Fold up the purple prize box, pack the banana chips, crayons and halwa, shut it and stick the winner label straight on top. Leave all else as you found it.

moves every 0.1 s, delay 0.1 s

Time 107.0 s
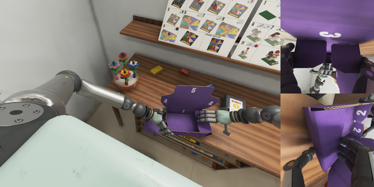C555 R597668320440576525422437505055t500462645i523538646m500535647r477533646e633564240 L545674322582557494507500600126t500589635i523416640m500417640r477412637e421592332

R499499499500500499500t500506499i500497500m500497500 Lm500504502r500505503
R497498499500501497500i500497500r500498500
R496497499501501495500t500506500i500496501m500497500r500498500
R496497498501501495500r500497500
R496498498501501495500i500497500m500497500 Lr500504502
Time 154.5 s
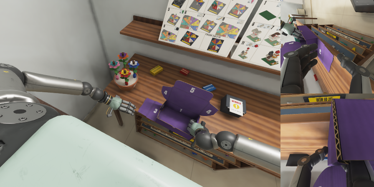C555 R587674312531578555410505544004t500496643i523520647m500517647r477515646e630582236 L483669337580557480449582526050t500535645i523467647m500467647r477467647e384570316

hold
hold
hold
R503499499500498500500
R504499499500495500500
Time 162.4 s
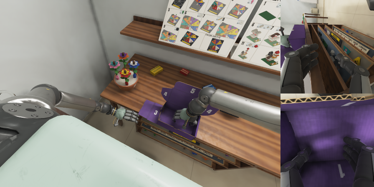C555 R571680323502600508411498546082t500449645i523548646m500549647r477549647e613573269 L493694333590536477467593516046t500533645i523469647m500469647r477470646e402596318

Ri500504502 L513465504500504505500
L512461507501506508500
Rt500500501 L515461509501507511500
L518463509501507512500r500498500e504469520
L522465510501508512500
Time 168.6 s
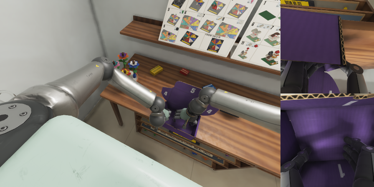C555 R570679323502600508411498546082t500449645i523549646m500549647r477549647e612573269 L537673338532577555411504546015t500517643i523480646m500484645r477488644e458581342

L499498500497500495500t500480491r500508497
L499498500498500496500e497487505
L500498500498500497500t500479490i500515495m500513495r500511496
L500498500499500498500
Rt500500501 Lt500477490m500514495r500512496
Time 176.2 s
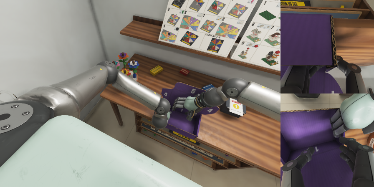C555 R562651327473593525415465539063t500458645i523539647m500539647r477540647e624564256 L538674338526577558411495546004t500512643i523489645m500491644r477492644e463586339

R540490468505499506500t500502500i500498500e527496442
R540491469505499506500t500504500i500497500m500498500r500498500e522496441
R541491472505499502500t500503500i500498500r500499500e516491447
R542491475505498497500t500499500i500501500m500501500r500501500
R543490478505498493500t500497500i500504500m500503500r500502500
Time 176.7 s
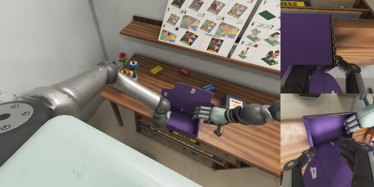C555 R584645311466588533417455534059t500461645i523537647m500538647r477539647e638560226 L538673338526577558411495546004t500512643i523489646m500491645r477492644e462586339

R543491479505498492500t500498500i500502500m500501500r500501500
R543491480505498491500t500496500i500504500m500504500r500503500
R542492481504499491500t500496500i500503500r500503500
R526494488i500503500
R508498496501500498500
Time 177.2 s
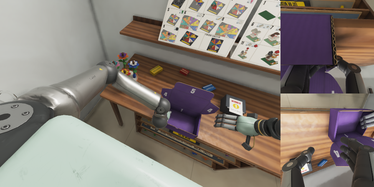C555 R607641300478589540411465528067t500457645i523541647m500542647r477542647e640556204 L538674338526577558411495546004t500512643i523489646m500491645r477492644e462586339

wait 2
R498499500
hold
R498498500
hold
R498499500
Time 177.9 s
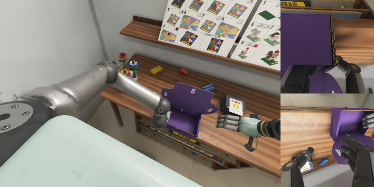C555 R608641300479589540410466528069t500456645i523542647m500542647r477543647e640555202 L538674338526577558411495546004t500512643i523489646m500491645r477492644e462586339

hold
hold
L502502509
L507502519
L509502524
L509502525500501500500
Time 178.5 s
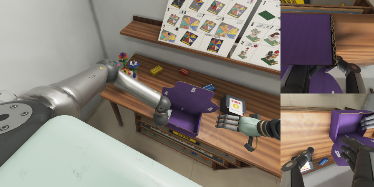C555 R608641300479589540410466528069t500456645i523542647m500542647r477543647e640555202 L540674343526577558411495546004t500512643i523489646m500491645r477492644e464583341

L509502525
L507502522
L503502513
L500502505t500480490i500507497m500512494
hold
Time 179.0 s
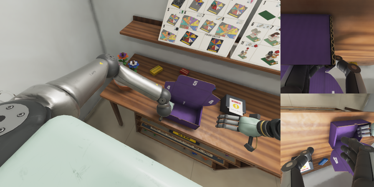C555 R608641300479589540410466528069t500456645i523542647m500542647r477543647e640555202 L545673353526577558412495547004t500512643i523489646m500491645r477492644e464579342

hold
L499499500
hold
hold
L498500499
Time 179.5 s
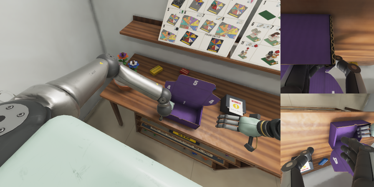C555 R607641300478589540410466528069t500456645i523542647m500542647r477543647e639555201 L545673353526577558412495547004t500512643i523489646m500491645r477492644e464579341

hold
Lt500487494i500505498m500508496r500509495
Lt500497499i500501500m500502499r500502499
Lt500501500i500499500m500499500r500499500
hold
Lt500501500i500499500m500499500r500499500
Li500499500r500499500
Lt500503500i500496500m500496500r500496500
Lt500509500i500491500m500491501r500491501
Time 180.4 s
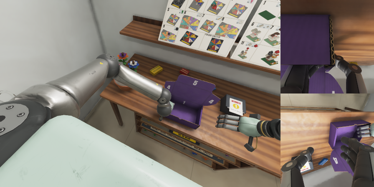C555 R607641300478589540410466528069t500456645i523542647m500542647r477543647e639555201 L545673353526577558412495547008t500514644i523487646m500488645r477490644e464579341

Lt500513500i500490500m500489501r500487502
Lt500510501i500492500m500490501
Li500495500m500494501r500493502
Lr500496501
hold
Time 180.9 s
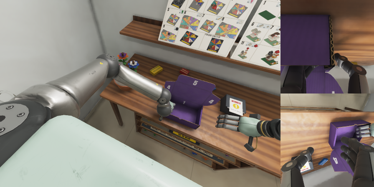C555 R607641300478589540410466528069t500456645i523542647m500542647r477543647e639555201 L545673353526577558412495547032t500526645i523476646m500476646r477477646e464579341

Lm500499500
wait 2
L498496497498499500500
L497485490493497503500
L496475487488496505500t500502500i500498500m500498500r500498500
L498472489485496505500e506489503
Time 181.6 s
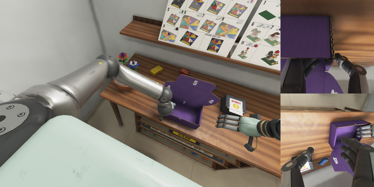C555 R607641300479589540410466528069t500456645i523542647m500542647r477543647e640555201 L545671351524580554411495546033t500526645i523475646m500475646r477475646e464579341

L499473494484497505500t500503500i500498500m500498500r500497500e510477505
L500474499483498506500t500504500i500497500m500497500r500496500e510471506
L499477503484499504500t500503500i500498500r500498500e505471506
R498499500 L494479505488501500500t500505500i500495500m500495500r500495500e490474508
L487481507492502495500t500502500i500498500m500498500r500498500e473478509
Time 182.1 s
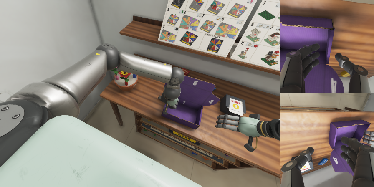C555 R607641300478589540410466528069t500456645i523542647m500542647r477543647e639555201 L544658348514595530410500543040t500530645i523472647m500472647r477472647e466568344

L480483508495503493500t500505500i500495500m500495500r500495500e460486508
L477484509496504491500t500502500i500498500m500498500r500498500e452492505
L477485509496504491500t500505500i500495500m500495500r500495500
L477484509496504491500t500502500i500498500m500498500r500498500
L477485509496504491500t500505500i500495500m500495500r500495500
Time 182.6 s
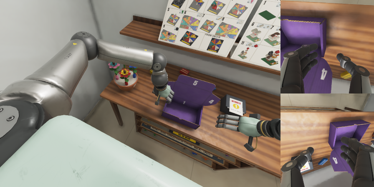C555 R607641300479589540410466528069t500456645i523542647m500542647r477543647e640555201 L535649352527594518413516547049t500534645i523467647m500467647r477467647e445561347

L477484509496503490500t500502500i500498500m500498500r500499500
L477484509496503490500t500505500i500495500m500495500r500496500
L480486508497504492500t500508500i500493500m500493500r500493500
L488493504499502495500
hold
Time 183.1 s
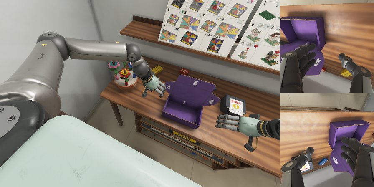C555 R608641300479589540410466528069t500456645i523542647m500542647r477543647e640555201 L524640357544589510421533551060t500539645i523462647m500462647r477462647e420559343

L500500500500500500500
L500499500
hold
hold
L499499499
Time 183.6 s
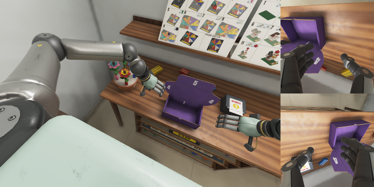C555 R607641300478589540410466528069t500456645i523542647m500542647r477543647e640555201 L523640357545589509422534552069t500544645i523458646m500458647r477458647e418559343

L498499499
hold
hold
R487491497497504500500
R473484495494508499500
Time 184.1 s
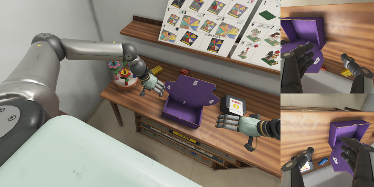C555 R606640300479590539411466531069t500456645i523542647m500542647r477543647e640555202 L523640357545589509422534552069t500544645i523458646m500458647r477458647e418559343

R463491494492512498500
R459502493491514498500
R457504492491516498500
R458501492490517498500
R457498492488515499500e488491564
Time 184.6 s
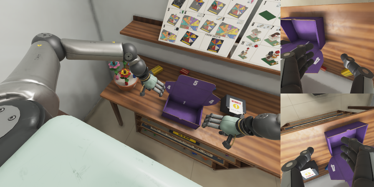C555 R585639296492596528422477558069t500456645i523542647m500542647r477543647e639556223 L523640357545589509422534552069t500544645i523458646m500458647r477458647e418559343

R460497494487512498500e483482567
R476498496491507498500e487486543
hold
R500500498
hold
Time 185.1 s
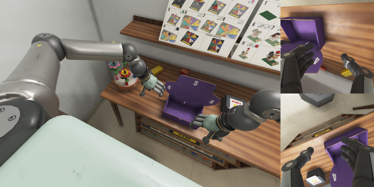C555 R575638294496599516429486569069t500456645i523542647m500542647r477543647e634550241 L523640357545589509422535552069t500544645i523458646m500458647r477458647e419559342

R500499499
B501497506
B504493517
B508487531
B510482542
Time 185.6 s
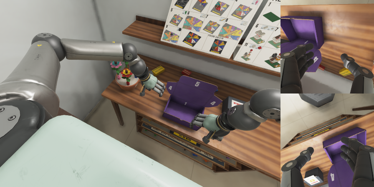C555 R575638294496599516429486569069t500456645i523542647m500542647r477543647e634550240 L523640358545589509422534552069t500544645i523458646m500458647r477458647e420559343

B513478551
B515475560
B517472567
B518470572
B520469576
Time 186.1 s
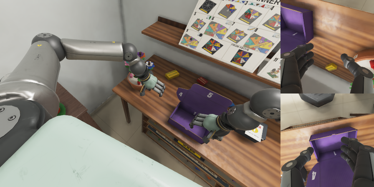C555 R575638294496599516429486569069t500456645i523542647m500542647r477543647e633550237 L523640358545589509422534552069t500544645i523458646m500458647r477458647e420559345

B519469576
B519469576
B518471572
B517473566
B515475561
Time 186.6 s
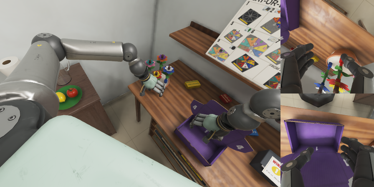C555 R574638294496599516429486569069t500456645i523542647m500542647r477543647e632550238 L523640357545589509422534552069t500544645i523458646m500458647r477458647e419559344

B513479551
B510483541
B507488529
B504493517
hold
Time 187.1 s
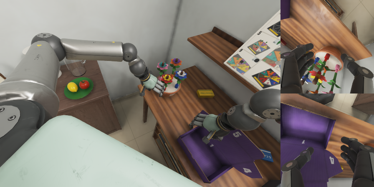C555 R574638294496599516429486569069t500456645i523542647m500542647r477543647e633550240 L523640357545589509422534552069t500544645i523458646m500458647r477458647e418559343

hold
hold
hold
hold
hold
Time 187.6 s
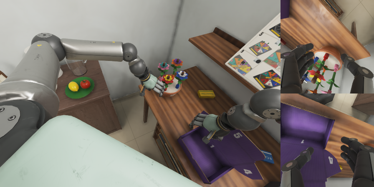C555 R574638294496599516429486569069t500456645i523542647m500542647r477543647e634550241 L523640357545589509422534552069t500544645i523458646m500458647r477458647e418559342

Rt500497501i500506501m500503501r500506501
Rt500488502i500522500m500512502r500522500
Rt500480502i500539496m500522501r500538496
Rt500473499i500545488m500527499r500544488
Ri500533488m500521498r500533488
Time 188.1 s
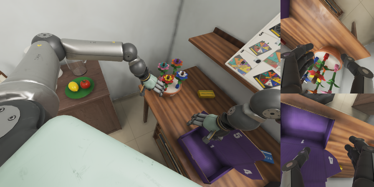C555 R574638294496599516429486569097t500443647i523570647m500558649r477570647e634550241 L523640357545589509422534552069t500544645i523458646m500458647r477458647e418559342

Rt500488498i500520489r500520489
Rt500492498i500512491r500512491
Rt500496499i500509493
Rr500505496
R494487506500503499500e492483515
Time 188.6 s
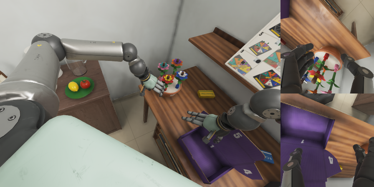C555 R574638294496599516429486569126t500425645i523601631m500574647r477596635e634550241 L523640357545589509422534552069t500544645i523458646m500458647r477458647e418559342

R486471517499507497500r500503497e480459535
R481466529498509494500r500504496e468447548
R481471539498510492500r500504497e456443551
R491481544499505491500e453450542
R504487546499498490500e457465533
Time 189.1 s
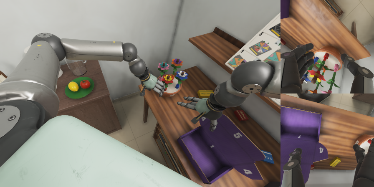C555 R568625309508599514438494578126t500424645i523603629m500574647r477601630e622530259 L523640357545589509422534552069t500544645i523458646m500458647r477458647e419559342

R519494543499490490500e473486521
R530501539499483490500e485497513
R537506533499480491500e494503507
R540508529499478492500e501508503
R542511526499477493500e507512499
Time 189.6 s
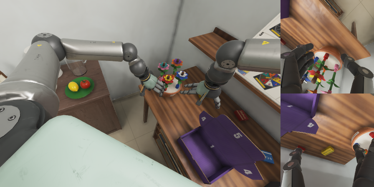C555 R582625331522597515420509560126t500424645i523603629m500574647r477603629e608521270 L523640357545589509422534552069t500544645i523458646m500458647r477458647e418559342

R543514523500477493500
R543517520502477494500
R542520518504478495500e521523488
R541524516507480496500e529535481
R541528514511482497500e531536475
